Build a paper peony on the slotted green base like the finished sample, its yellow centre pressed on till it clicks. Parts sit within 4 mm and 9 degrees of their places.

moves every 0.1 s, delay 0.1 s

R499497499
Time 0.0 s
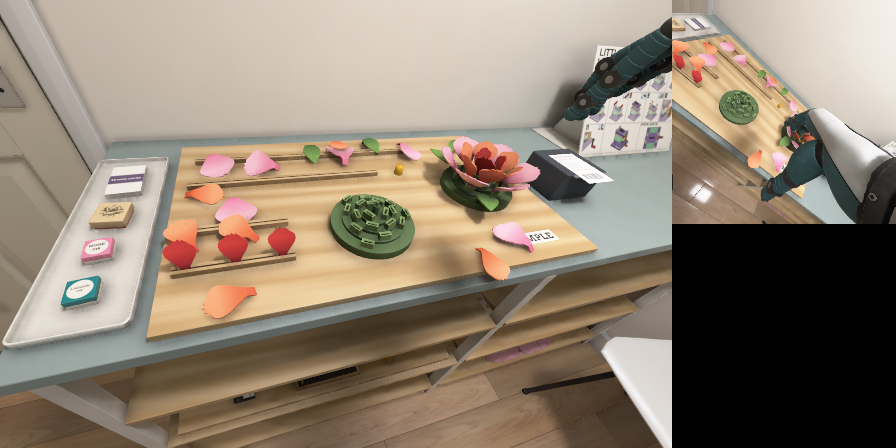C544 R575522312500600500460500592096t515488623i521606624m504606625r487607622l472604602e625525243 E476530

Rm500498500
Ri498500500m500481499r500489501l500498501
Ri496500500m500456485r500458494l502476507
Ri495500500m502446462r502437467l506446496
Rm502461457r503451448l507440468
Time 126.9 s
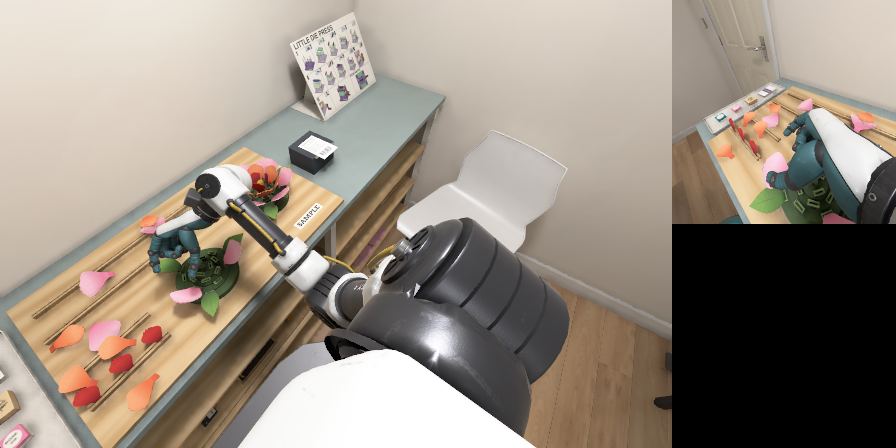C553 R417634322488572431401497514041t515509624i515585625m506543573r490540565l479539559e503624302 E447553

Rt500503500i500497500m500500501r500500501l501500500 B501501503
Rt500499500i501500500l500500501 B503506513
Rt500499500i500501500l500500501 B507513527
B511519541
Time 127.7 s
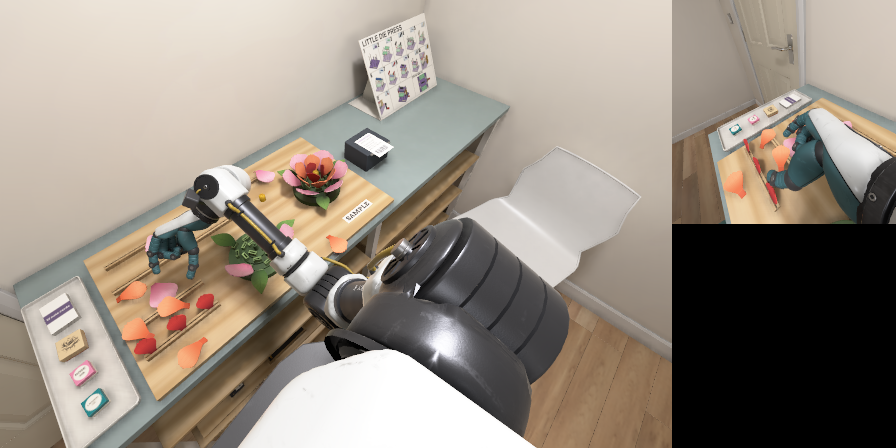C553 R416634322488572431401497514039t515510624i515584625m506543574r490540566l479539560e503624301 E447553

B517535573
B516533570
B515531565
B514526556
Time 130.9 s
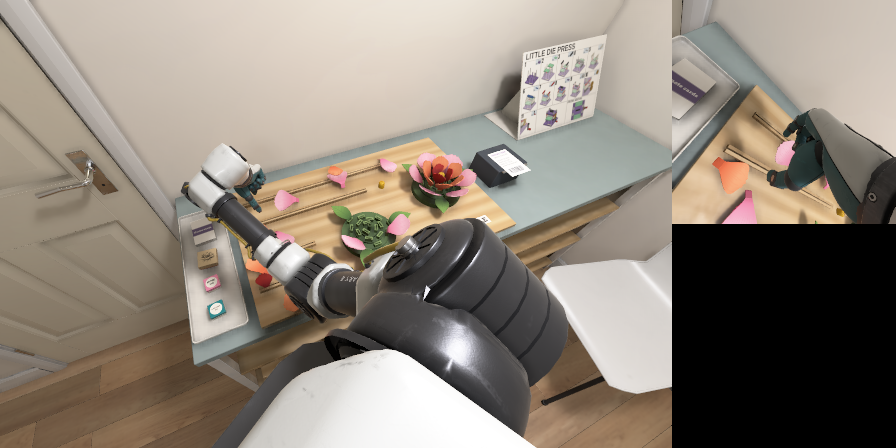C553 R449648389530595504473505596039t515510624i515584625m506543574r490540566l479539560e494618306 E447553

R528513534519517484500
R524517529517513487500
R515522517511508492500
R506521506
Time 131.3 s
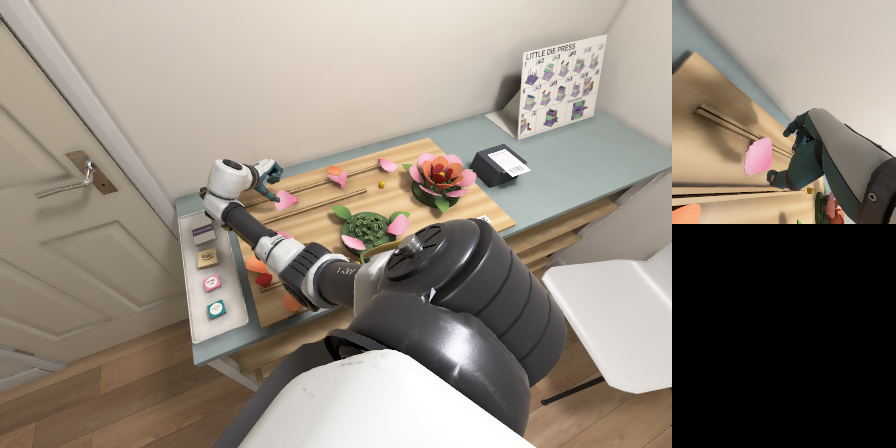C553 R459655401548586516491486599039t515510624i515584625m506543574r490540566l479539560e492615309 E447553

R501513499501500499500
R500504497
hold
hold
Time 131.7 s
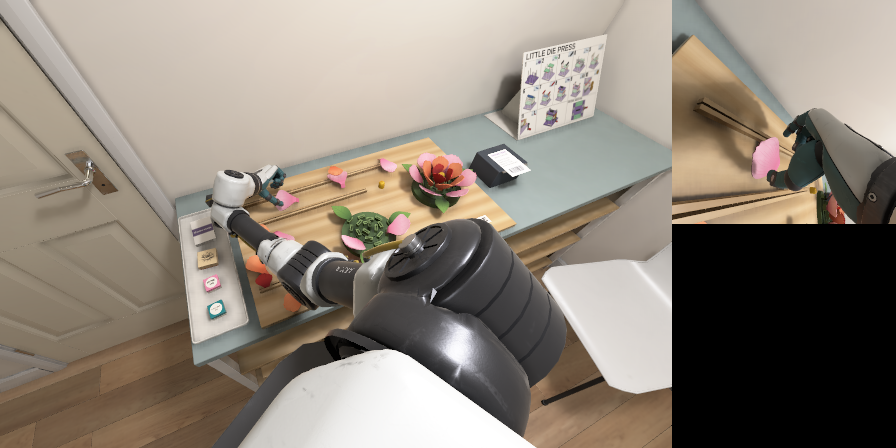C553 R459658401549586517491486599039t515510624i515584625m506543574r490540566l479539560e491615309 E447553

hold
R500500499
R500502500
R500505499
R500508499
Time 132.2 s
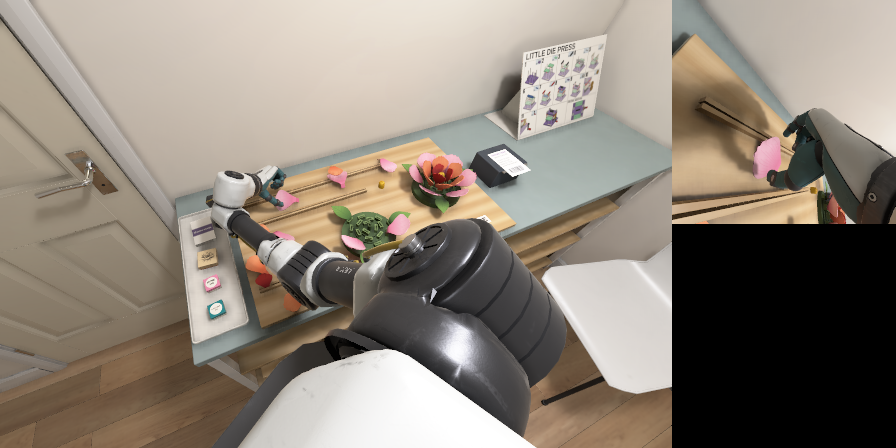C553 R459660402549586517491486599039t515510624i515584625m506543574r490540566l479539560e491615309 E447553

R500509498
R500507499
R500503499
Rt501500500
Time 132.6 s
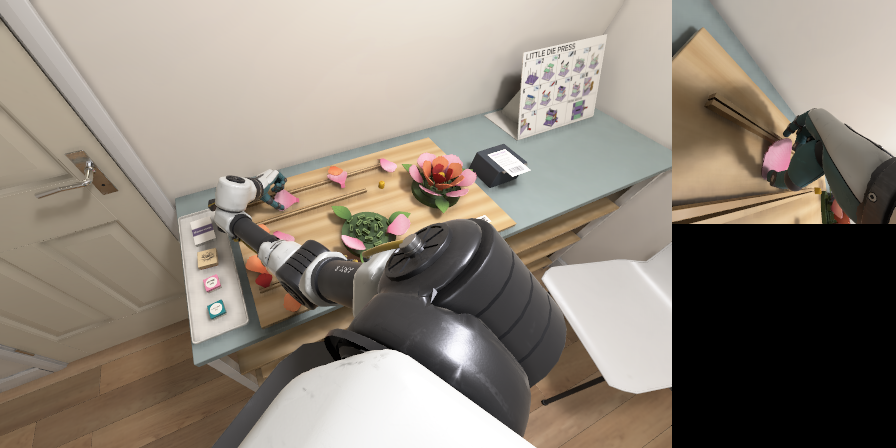C553 R459663402549586517491486599040t514509624i515584625m506543574r490540566l479539560e490614309 E447553

R501501498
Rt502505500i500495500
hold
R501500499i500495500
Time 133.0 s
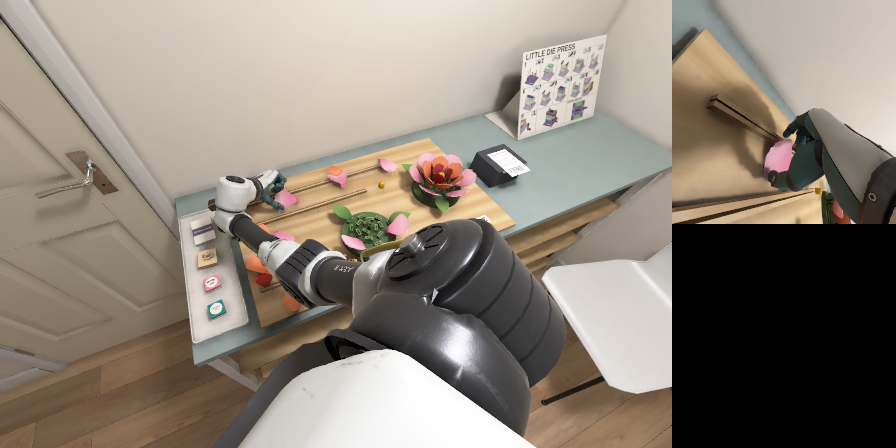C553 R459663402549586517491486599037t513510624i515580625m506543574r490540566l479539560e490614310 E447553

Rt502505500i500495500
Ri500495500
Ri500495500
Rt502500501i500495500
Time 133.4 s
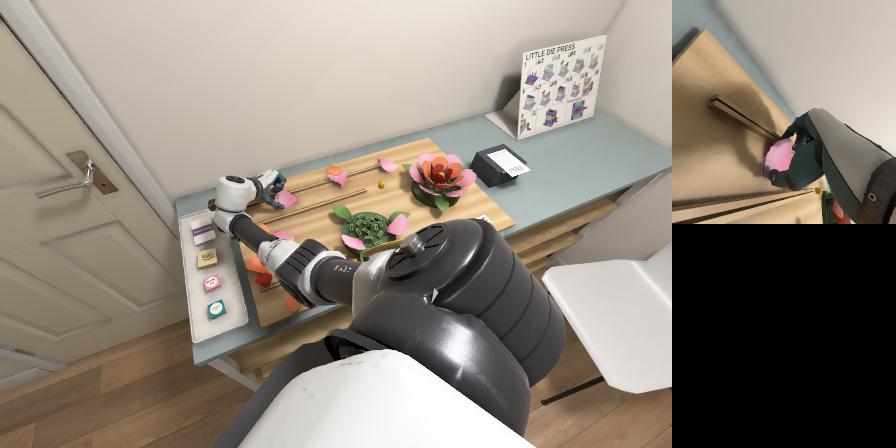C553 R459663402549586517491486599032t513512624i515575626m506543574r490540566l479539560e490614310 E447553

Ri500495500
Rt502505500
R502500498t503509499i501493498m500500498r500500498l500500498
Rt502511499i501492498m500500497r500500497
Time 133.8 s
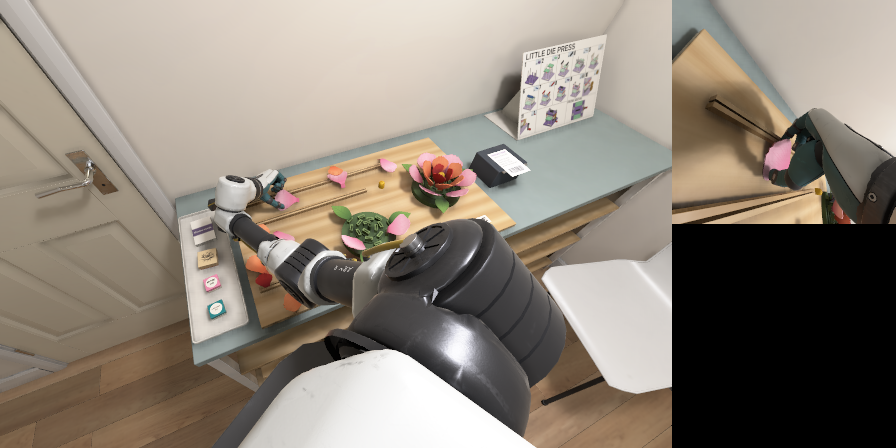C553 R459663402549586517491486599028t513514624i515571625m506543574r490540566l479539559e490614310 E447553

Rt502511499i501491498m500500497r500500497l501500497
Rt503510499i501492499m500500497r500500497
Rt503510499i501492499m500500497r500500497l501501498
Rt503510499i501491499m500500497r500500497l500500498
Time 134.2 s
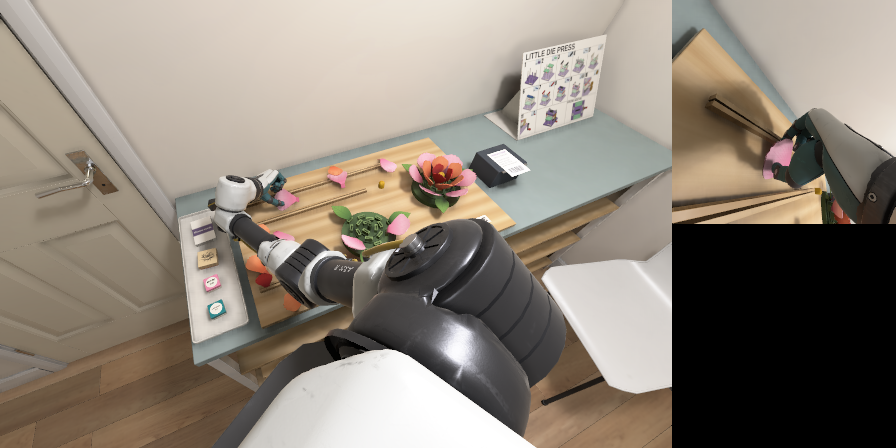C553 R459663402549586517491486599015t513524623i516563624m506543569r490540562l479540556e490614310 E447553

R501499498t503511499i501490498m500500497l500500498
R501498498t504511498i501489497m500500497r500501498l500500498
R501497498t504512497i501488496r500501498l500501498
R501497498t503511497i501488496m500501498r500501498
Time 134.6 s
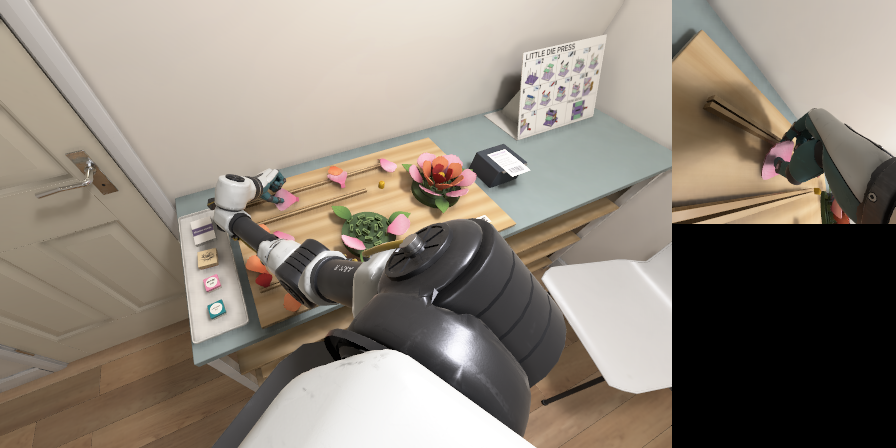C553 R459662402549586517491486599003t513532622i516557623m507543566r490541559l479540553e490614310 E447553

R501496498t503510498m500501498r500501498l500501498
R501495498i501490497
R501494498t503509498i501491497m500501499r499501499
R501494499i501491497m500501499r499501499l500501499
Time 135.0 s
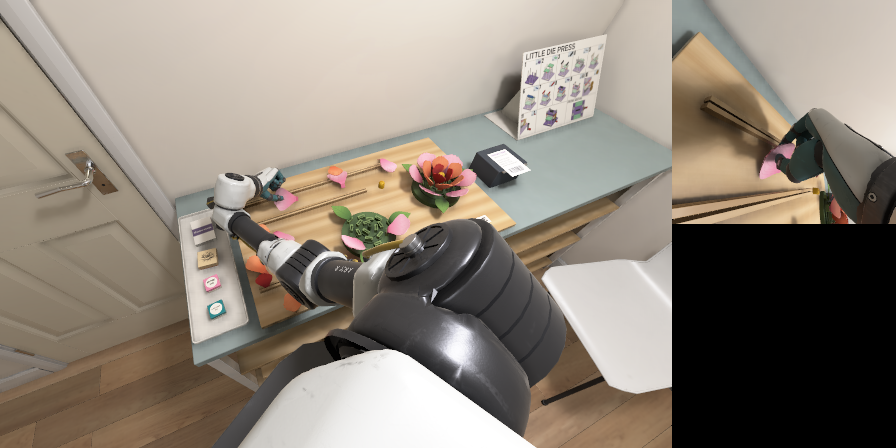C553 R459661401549586517491486599000t513535622i517552622m507544563r490542557l478541552e491615309 E447553

R501493499t502505499i500496499
R501493499t502500501i500500501r500501499
R500494499t501502500i500499500
R500494499i500498500
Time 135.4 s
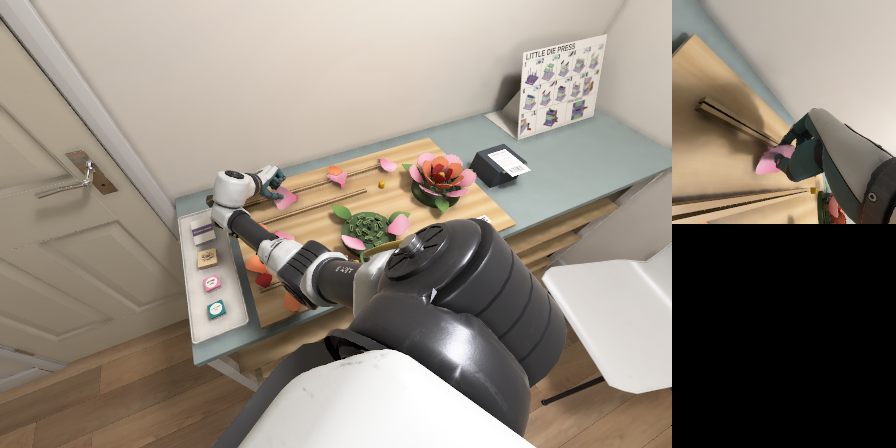C553 R459659402549586517491486599000t514535623i517553624m507545563r490543556l478542551e491615309 E447553

R500493498i500497499m500500501
R500493498
R500493498t500503500r500500501l501500501
R500494499
